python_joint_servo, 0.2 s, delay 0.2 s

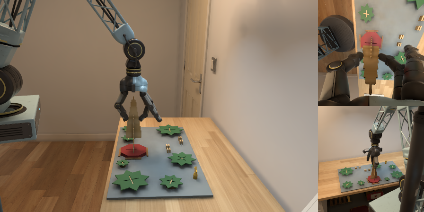R joints 8 16 0 127 2 37 7, 544 -66 180, 0 2 -100, 96 -29 -1, 40, tips 0 -33 176, 30 98 175, 0 30 177, -30 107 171. Torso joints 553. Camera 265 -1040 529, 36 89 -29, 93 -37 3
arm.servo_j([0.147, 0.279, 0.001, 2.221, 0.034, 0.644, 0.124])
arm.gripper.move(0.040)
arm.move_thumb(0.000, -0.033, 0.176)
arm.move_index(0.030, 0.098, 0.175)
arm.move_middle(0.000, 0.030, 0.177)
arm.move_ring(-0.030, 0.107, 0.171)
torso.move(0.553)

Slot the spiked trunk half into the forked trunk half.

arm.servo_j([0.123, 0.314, -0.012, 2.252, 0.004, 0.563, 0.162])
arm.gripper.move(0.026)
arm.move_thumb(0.000, -0.023, 0.173)
arm.move_middle(0.000, 0.013, 0.173)
arm.move_ring(-0.030, 0.108, 0.170)
